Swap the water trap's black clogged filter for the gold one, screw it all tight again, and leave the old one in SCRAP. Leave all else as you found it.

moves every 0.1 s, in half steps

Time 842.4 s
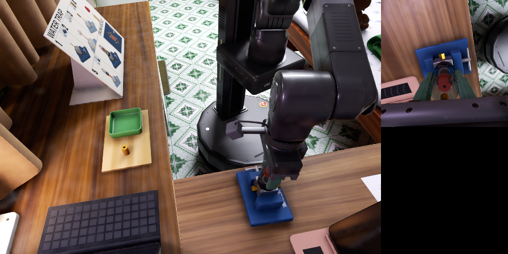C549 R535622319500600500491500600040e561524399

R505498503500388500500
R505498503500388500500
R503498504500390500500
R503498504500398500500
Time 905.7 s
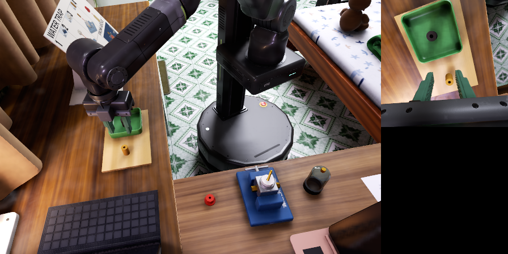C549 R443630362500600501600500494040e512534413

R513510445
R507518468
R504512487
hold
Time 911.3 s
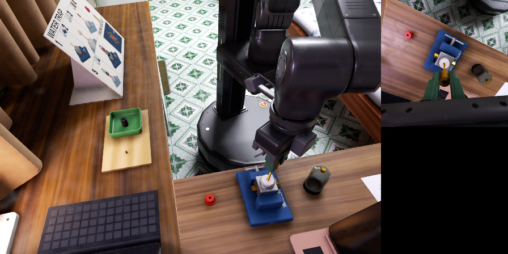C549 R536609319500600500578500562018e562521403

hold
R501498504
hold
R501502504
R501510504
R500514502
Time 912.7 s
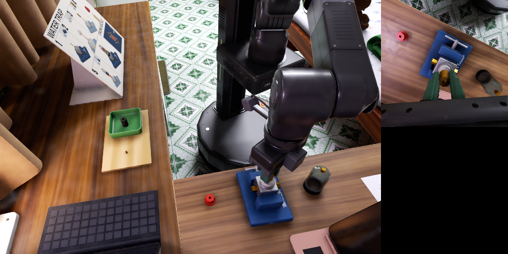C549 R536621319500600500578500562018e561524400

hold
R500500502
hold
hold
R500498502500500500519
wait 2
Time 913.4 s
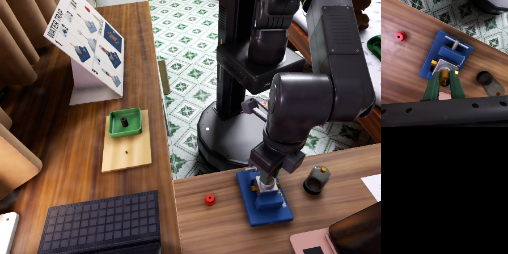C549 R535623319500600500578500562018e561524399

hold
hold
hold
hold
hold
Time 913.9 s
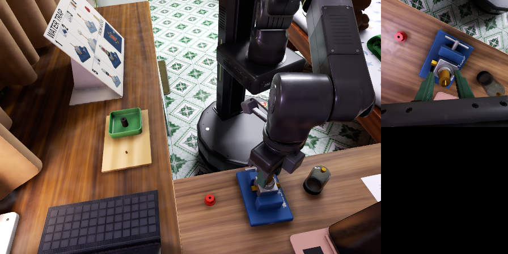C549 R535623319500600500578500562037e561524399

R502476502
R496452503500500500509
R472436501500504500500
R441438500500510500500
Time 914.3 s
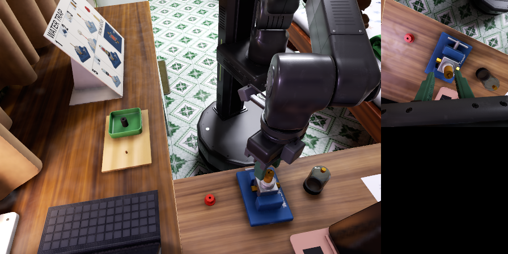C549 R531613319500600500580500560043e560522401

R406464497500514500500
R386494497500516500500
R388534496500516500500
R408564497500514502500
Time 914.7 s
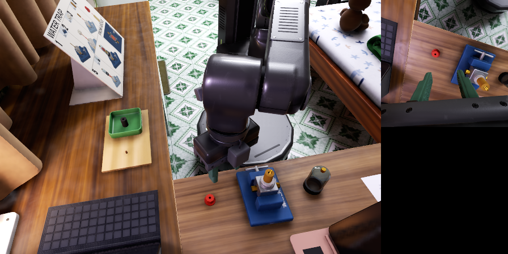C549 R508615318501600500586499551046e549528398

R445590499500512502500
R478598502498508500500
R496582503498504500500
R500554502
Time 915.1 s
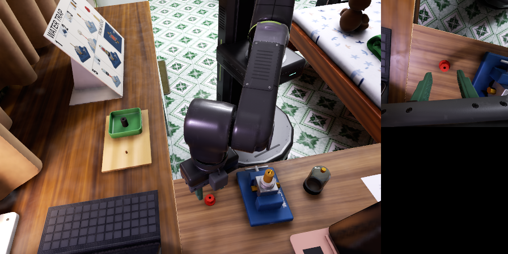C549 R503633317500600500589499546046e544536392

R500524502
hold
hold
hold
R502512502
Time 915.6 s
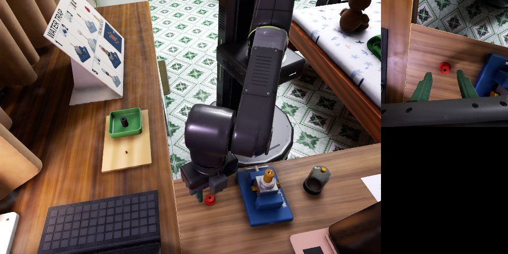C549 R503636317500600500589500546046e543538391

R502524502
R501530504
R500528502
R500522502
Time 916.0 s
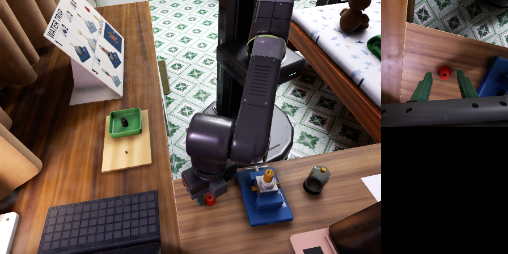C549 R503642318500600500589500546046e543540390

R500516502
R501506504
hold
hold
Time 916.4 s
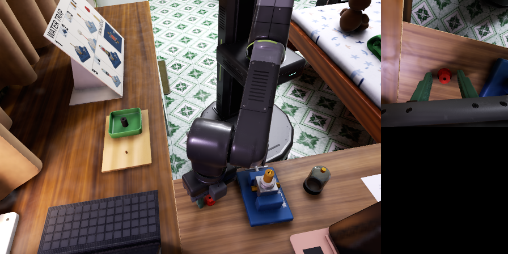C549 R503645318500600500589500546046e543541389

R500498502500500500460
R500498502500500500460
R500498502500500500460
hold
R502498502500500500476
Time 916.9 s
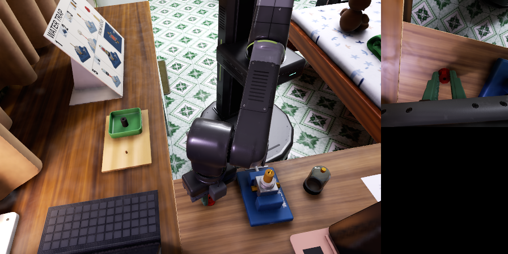C549 R503645318500600500589500546019e543541389

hold
R500498502
hold
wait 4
R500478502
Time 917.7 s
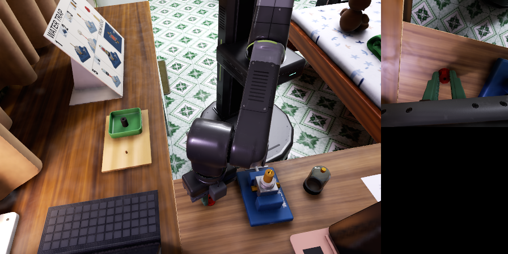C549 R503644318500600500589500546019e543541389

R500454502
R500428502500492500500
R502416502500478500500
R502412502500444500500
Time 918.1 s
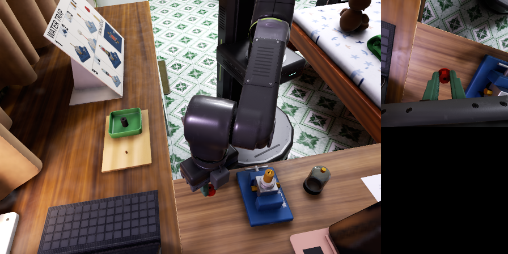C549 R503629318500600500582500557019e544536393

R505418503500412500500
R515424504500398500500
R531428503500394500500
R549442504500394500500
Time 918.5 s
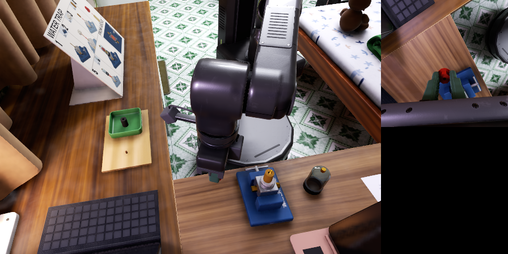C549 R508613318500600500519500598019e547529397

R566460505500394500500
R574478504500394500500
R578490505500394500500
R580498505500394500500
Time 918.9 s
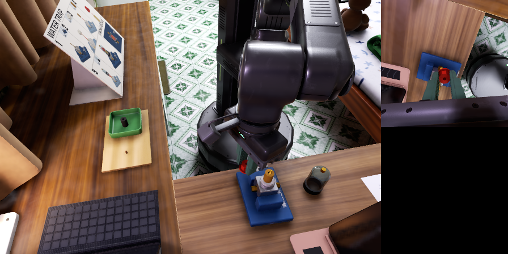C549 R524609319499600500443499582019e555524401

R578500505500398498500
R562506506500414498500
R541512505500434500500
R521510503500464500500
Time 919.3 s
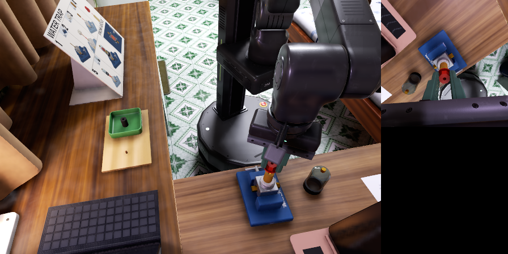C549 R535611319500600500408500540019e561521403

hold
R500498502498498498500
hold
hold
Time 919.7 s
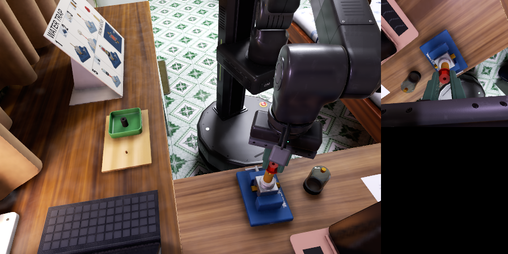C549 R536611319500600500406500535019e562521403

R500504502
R500510500
R500512502
R500510502
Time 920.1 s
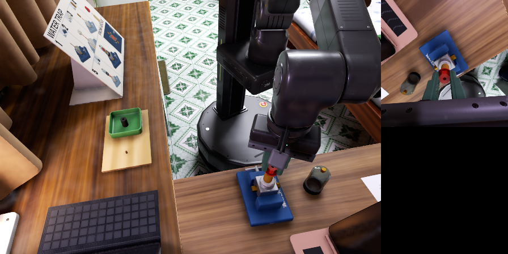C549 R536614319500600500406500535019e561522402

R500510502
R500510502
hold
R500500502
hold
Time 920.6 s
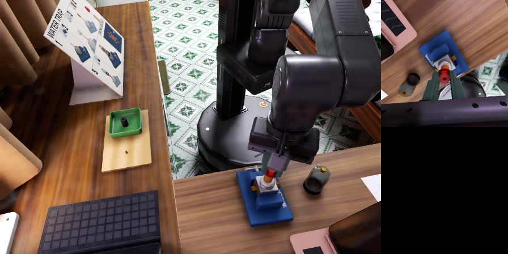C549 R536615319500600500406500535019e561522401

hold
R500500502500516500500
R501500504500536500500
R501500504500566500500
